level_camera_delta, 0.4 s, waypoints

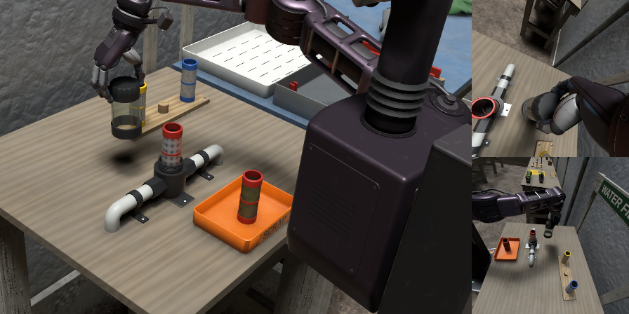R -143 569 1059, 28 95 16, -82 32 -47, 49, tips 13 11 104, 18 74 105, 3 72 105, -11 64 102, -23 66 92. Camera 765, 6 55 83, 99 -11 0

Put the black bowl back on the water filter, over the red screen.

R535440482499443501486t503536489i499472495m500484497r500501500l500500500
